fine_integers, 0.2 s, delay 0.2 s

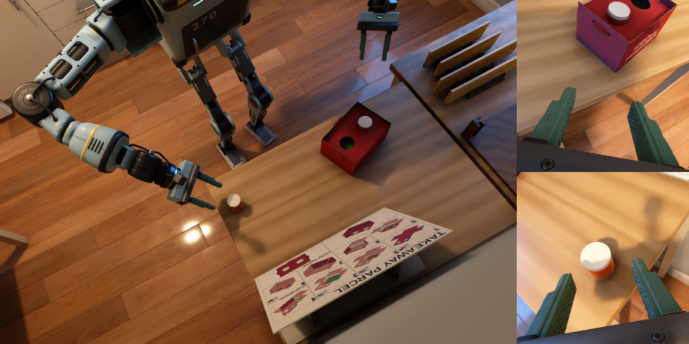R 547 -354 78, 61 47 -64, 61 -79 0, 58. L 521 272 136, 53 -56 -64, -73 -69 0, 54. Base. Camera 963 -375 1038, -37 16 -91, 61 79 -11
54718,-35355,7798,-24785,-8424,-11650,5801,52120,27188,13640,23641,-10159,11069,5383,0,0,0

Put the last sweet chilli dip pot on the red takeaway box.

55493,-33941,6911,-24785,-8424,-11652,5801,52139,27181,13643,23643,-10157,11069,5383,-5,1,0
